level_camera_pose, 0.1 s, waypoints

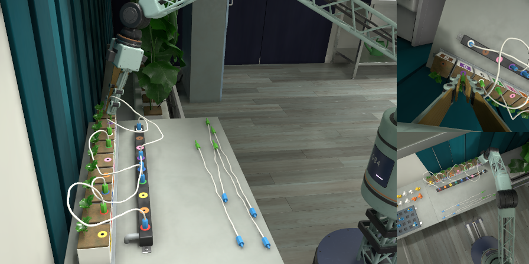R -297 619 1271, -28 95 -17, 49 -1 -87, 14. Base. Camera 1583, 2 49 87, 100 -4 0
R426655568472595483549499413014 B500500500

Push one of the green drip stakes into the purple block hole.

R426657568470594483549500413000
